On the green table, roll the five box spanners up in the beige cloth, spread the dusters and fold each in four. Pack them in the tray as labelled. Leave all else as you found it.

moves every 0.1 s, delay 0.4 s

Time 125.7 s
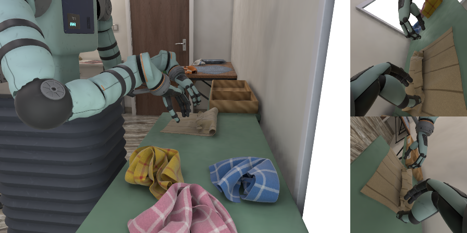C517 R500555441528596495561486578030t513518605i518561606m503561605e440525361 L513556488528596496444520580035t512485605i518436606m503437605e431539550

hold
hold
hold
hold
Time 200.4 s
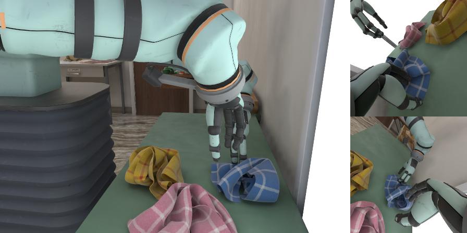C517 R518542350500600500557500582040t513513604i518566605m503566605e437488308 L532568391499600500507500600040t513487605i517435605m503434605e481498453

hold
hold
hold
hold
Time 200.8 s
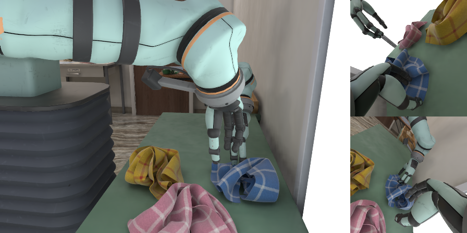C517 R517543349500600500556500583040t513513604i518566605m503566605e437488308 L532568390500600500507500600040t513487605i517435605m503434605e481494450

hold
Le499497496
Le498494492
L498498502e499496494
Le501500498
hold
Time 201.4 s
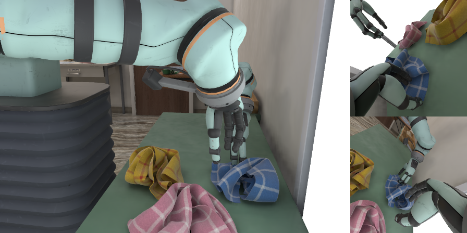C517 R517543349500600500556500583040t513513604i518566605m503566605e437488308 L532569390500600500507500600040t513487605i517435605m503434605e481494449

R499498501 L498497502
hold
hold
L498498501501498500500t500499500i500501500m500501500
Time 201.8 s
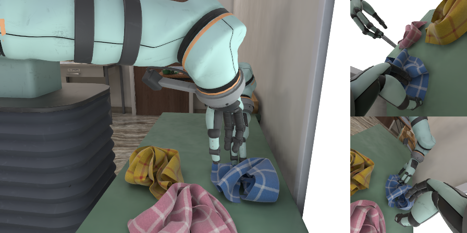C517 R517543349500600500556500583040t513513604i518566605m503566605e437489308 L532569390500600500507500600040t513487605i517435605m503434605e480492447

L498498501501497500500t500496500i500502500
Lt500492499i500505500m500502500
L498497502t500499500i500501500m500501500
Lt500502500
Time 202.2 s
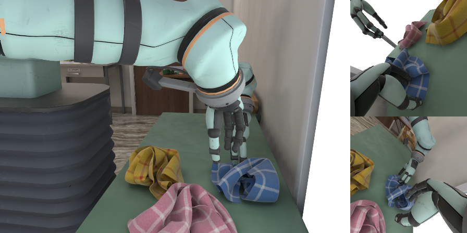C517 R517543349500600500556500583040t513513604i518566605m503566605e437489308 L532569390500600500507500600040t513487605i517435605m503434605e480493447

hold
L498498502
hold
hold
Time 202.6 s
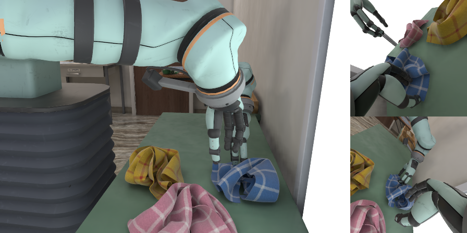C517 R517543349500600500556500583040t513513604i518566605m503566605e437489308 L532568390500600501505499600033t513483604i517438605m503436605e480492446

Le501501499
L498498502e503501500
Le503502501
Le502502501
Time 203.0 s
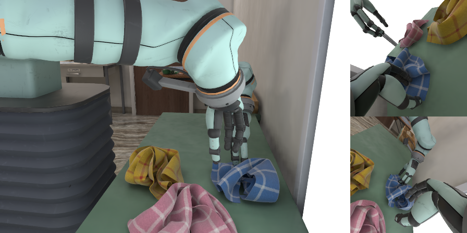C517 R517543349500600500556500583040t513513604i518566605m503566605e437489308 L532569390500600501505499600036t513485604i517437605m503436605e480492447

L498497502e502502501
Le501503501
Le501503500
hold
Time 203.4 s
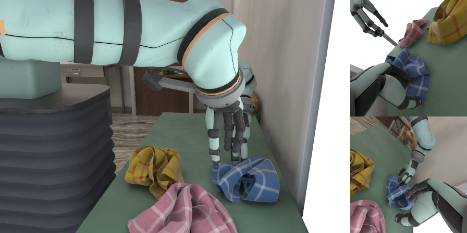C517 R517543349500600500556500583040t513513604i518566605m503566605e437489308 L532569390500600501505499600036t513485604i517437605m503436605e481492447

hold
hold
L498497502
L501496501500499500500e503506506
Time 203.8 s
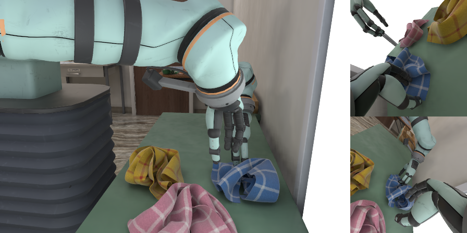C517 R517543349500600500556500583040t513513604i518566605m503566605e437489308 L532569390500600501505499600036t513485604i517437605m503436605e481492447

L504493500500497500500e505513513
L506491500500495500500e505518519
L504489501500493499500e504521523
L500490502499492499500e503523526
L495490502499492500500e501521526
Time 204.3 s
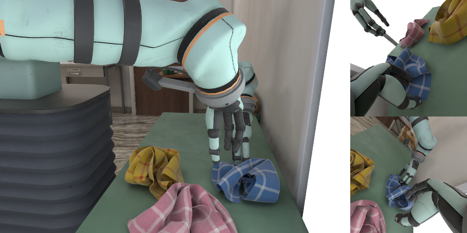C517 R517543349500600500556500583040t513513604i518566605m503566605e437489308 L534567389500600501501499600036t513485604i517437605m503436605e482495449

L490492502499493500500e500521523
L488493502499494500500
L489494502499496500500
L493496502
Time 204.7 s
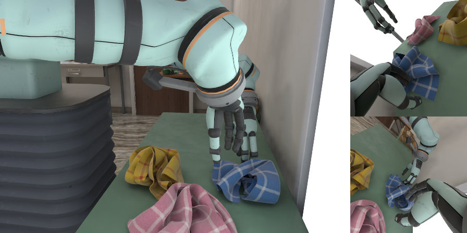C517 R517543350500600500556500583040t513513604i518566605m503566605e437489308 L534564389500600501490499599036t513485604i517437605m503436605e483505461

hold
hold
hold
L499497501
